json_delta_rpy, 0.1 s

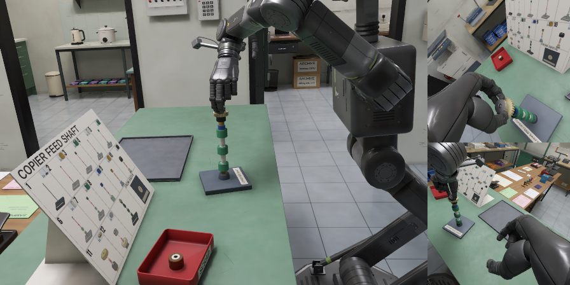R 377 -195 337, -17 39 -91, 92 40 0, 26, tips 15 18 124, 15 75 125, 6 44 74, -10 40 66, -21 39 59. L 452 127 243, 0 0 -100, -18 -98 0, 21, tips 15 -29 124, 23 -65 125, 6 -65 125, -10 -40 63, -21 -39 57. Base. Camera 364 1199 540, 10 -93 -35, -99 -8 -6

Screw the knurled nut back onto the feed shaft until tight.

{"left": {"position": {"x": 0.0, "y": -0.2, "z": -0.3}, "rotation": {"roll": -0.4, "pitch": -0.1, "yaw": -8.2}, "grip": 0.07}}
